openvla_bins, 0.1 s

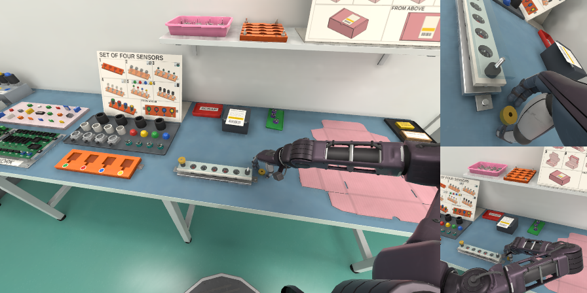R 152 90 613, 0 69 72, -59 -58 56, 38, tips 12 14 105, 20 64 105, 5 64 105, -8 34 51, -18 34 45. Base. Head -12 46. Camera 521, 0 -69 -72

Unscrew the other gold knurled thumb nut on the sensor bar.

123 119 118 128 131 131 118 128 128 128 128 128 128 128 128 128 128 128 128 127 128 130 128 128 128 128 128
